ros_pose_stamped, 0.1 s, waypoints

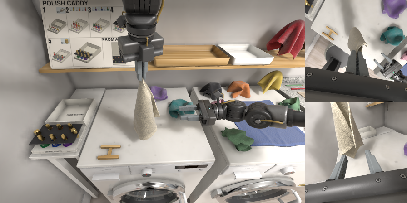R 510 -154 155, 12 98 -13, 99 -12 0, 45. L 499 13 349, 14 6 -99, 41 -91 0, 4. Base. Head -3 41. Camera 134 -5 557, 75 -4 -66, -5 -100 0
right_pose: {position: {x: 0.5099, y: -0.1540, z: 0.1548}, orientation: {x: -0.563, y: -0.500, z: -0.492, w: 0.438}}
right_gripper: {position: 0.0448}
left_pose: {position: {x: 0.4988, y: 0.0126, z: 0.3487}, orientation: {x: -0.975, y: -0.207, z: -0.074, w: 0.014}}
left_gripper: {position: 0.0036}
base: {forward: 0.0000, left: 0.0000, turn_left: 0.000}
head: {pan: -0.052, tilt: 0.720}

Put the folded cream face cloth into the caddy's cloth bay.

right_pose: {position: {x: 0.5088, y: -0.1373, z: 0.1431}, orientation: {x: -0.570, y: -0.487, z: -0.502, w: 0.431}}
left_pose: {position: {x: 0.4981, y: 0.0125, z: 0.3499}, orientation: {x: -0.966, y: -0.249, z: -0.073, w: 0.017}}
left_gripper: {position: 0.0016}
head: {pan: -0.036, tilt: 0.709}
